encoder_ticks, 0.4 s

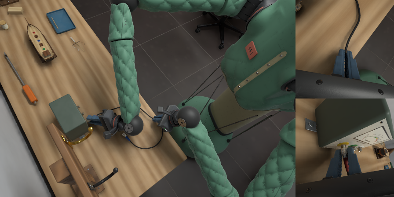R joints 93 12 -123 100 -151 98 59, 837 4 38, 81 -44 -38, 17 -45 88, 14. L joints 26 39 -46 139 -143 89 25, 546 67 37, 39 -36 -85, -68 -73 0, 4. Torso joints 620. Camera 764 326 897, -22 -39 -90, -96 26 12
3103,2185,648,3183,335,3164,2721,14,2345,2487,1523,3632,426,3063,2335,4,620

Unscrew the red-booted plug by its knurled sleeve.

3095,2212,680,3194,350,3124,2736,29,2345,2487,1522,3632,426,3064,2335,0,620
